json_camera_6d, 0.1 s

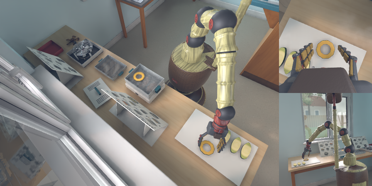R 413 315 894, -1 80 59, -96 -16 21, 95. Base. Camera 1780, -11 -50 -86
{"arm": {"position": [0.413, 0.315, 0.894], "rotation": [-0.267, 0.570, -0.777, -0.964, -0.164, 0.211], "gripper": 0.095}, "base": [0.000, 0.000, 0.000]}

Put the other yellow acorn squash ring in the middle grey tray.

{"arm": {"position": [0.413, 0.314, 0.894], "rotation": [-0.267, 0.568, -0.779, -0.964, -0.160, 0.214], "gripper": 0.095}, "base": [0.000, 0.000, 0.000]}
